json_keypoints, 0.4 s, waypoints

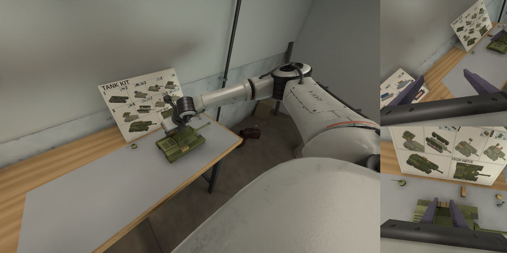R 579 -242 61, 55 2 -84, 4 -100 0, 37. L 466 295 351, 71 -23 -66, -50 -83 -25, 128. Base. Camera 138 -49 513, 61 -43 -67, -58 -81 0
{"right": {"points": [513.2, -244.7, 161.2, 577.6, -213.6, 60.7, 580.1, -270.8, 60.9]}, "left": {"points": [380.5, 322.8, 430.7, 428.9, 233.9, 332.6, 503.1, 356.4, 369.8]}, "base": [0.0, 0.0, 0.000]}

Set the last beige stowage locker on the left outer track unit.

{"right": {"points": [512.5, -243.4, 155.7, 577.0, -214.3, 55.1, 579.3, -267.7, 55.3]}, "left": {"points": [380.1, 323.2, 431.1, 428.3, 234.3, 332.8, 503.0, 356.4, 370.4]}, "base": [0.1, -0.1, 0.000]}
